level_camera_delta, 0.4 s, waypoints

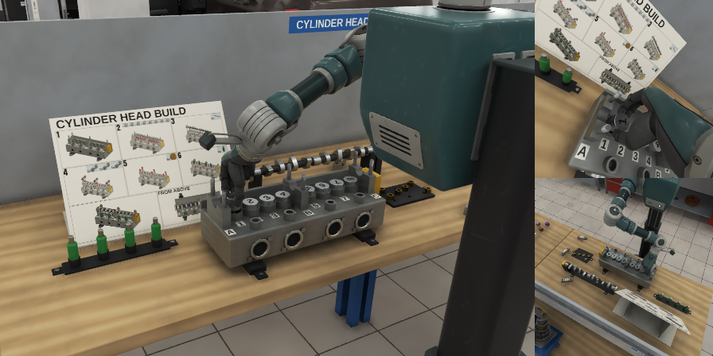R -59 501 997, -1 100 0, -40 0 92, 27, tips 16 25 124, 24 68 125, 6 67 125, -10 43 56, -22 42 51. Base. Camera 640, 1 42 91, 100 -3 0

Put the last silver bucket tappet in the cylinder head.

R499509498500500500485t502523493i499487496m500489496r500500500l500500500
